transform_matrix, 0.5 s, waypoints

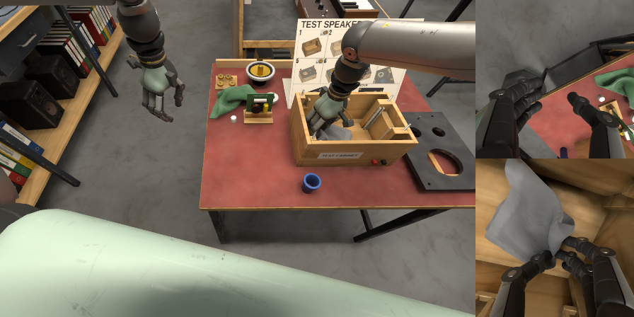R 639 -149 856, 0 1 -100, -55 83 0, 4, tips 0 -13 144, 23 22 146, 0 8 147, -23 18 146. L 511 309 970, 0 1 -100, 94 -35 -1, 40, tips 0 30 145, 23 -28 146, 0 -28 146, -23 -28 147. Base. Camera 123 17 1404, 52 12 -85, 23 -97 0
right matrix: -0.833 -0.553 0.003 0.639 -0.553 0.833 0.005 -0.149 -0.006 0.003 -1.000 0.856; gripper: 0.004; thumb: 0.000 -0.013 0.144; index: 0.023 0.022 0.146; middle: 0.000 0.008 0.147; ring: -0.023 0.018 0.146
left matrix: 0.350 0.937 -0.003 0.511 0.937 -0.350 0.010 0.309 0.009 -0.007 -1.000 0.970; gripper: 0.040; thumb: 0.000 0.030 0.145; index: 0.023 -0.028 0.146; middle: 0.000 -0.028 0.146; ring: -0.023 -0.028 0.147
base: 0.000 0.000 0.000

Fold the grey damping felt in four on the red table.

right matrix: -0.924 -0.382 0.003 0.639 -0.382 0.924 0.003 -0.169 -0.004 0.001 -1.000 0.916; gripper: 0.000; thumb: 0.000 -0.009 0.142; middle: 0.000 0.003 0.145; ring: -0.023 0.018 0.147
left matrix: 0.350 0.937 -0.003 0.514 0.937 -0.350 0.010 0.319 0.008 -0.007 -1.000 0.975; ring: -0.023 -0.028 0.146
base: 0.000 0.000 -0.001
